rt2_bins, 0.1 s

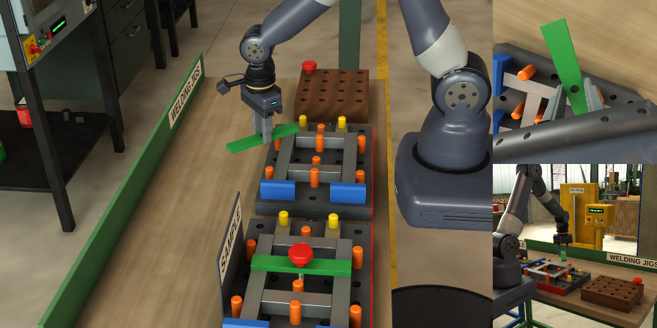R 482 -20 114, 1 -1 -100, 62 -79 1, 30. Base. Camera 263 1218 842, 18 -82 -54, -98 -17 -6

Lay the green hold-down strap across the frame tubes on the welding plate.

0 110 126 128 129 128 103 209 128 128 128
